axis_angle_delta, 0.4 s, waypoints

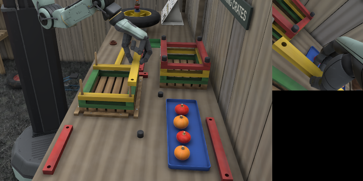R 584 401 1043, 16 -7 -99, 41 91 0, 24, tips 20 37 147, 30 80 150, 8 80 149, -14 52 67. Base. Camera 1505 81 1483, -81 28 -52, 33 94 0

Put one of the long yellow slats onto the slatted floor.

position: -5.8 0.8 -2.2; rotation: -0.15 -0.70 0.70 0.7; gripper: 0.9; thumb: 0.3 3.2 -1.3; index: -0.2 -1.8 -0.6; middle: -0.1 -1.5 -0.6; ring: 0.0 0.0 0.0
base: 0.0 0.0 0.0
